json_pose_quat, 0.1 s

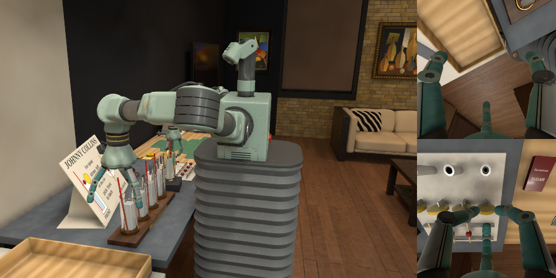R 480 -534 79, 0 -1 -100, -51 -86 1, 33, tips 0 -23 147, 22 13 147, -22 13 146. L 320 438 272, 0 0 -100, 0 -100 0, 142, tips 0 82 147, 71 -41 147, -71 -41 147. Base. Camera -93 1225 670, 20 -94 -26, -98 -21 1
{"right": {"position": [0.480, -0.534, 0.079], "rotation": [0.003, 0.965, -0.262, -0.001], "gripper": 0.033, "thumb": [0.000, -0.023, 0.147], "index": [0.022, 0.013, 0.147], "middle": [-0.022, 0.013, 0.146]}, "left": {"position": [0.320, 0.438, 0.272], "rotation": [0.000, 1.000, 0.000, -0.001], "gripper": 0.142, "thumb": [0.000, 0.082, 0.147], "index": [0.071, -0.041, 0.147], "middle": [-0.071, -0.041, 0.147]}, "base": [0.000, 0.000, 0.000]}

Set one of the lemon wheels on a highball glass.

{"right": {"position": [0.480, -0.533, 0.058], "rotation": [0.003, 0.965, -0.263, 0.000], "gripper": 0.025, "thumb": [0.000, -0.018, 0.147], "index": [0.018, 0.010, 0.147], "middle": [-0.018, 0.010, 0.146]}}
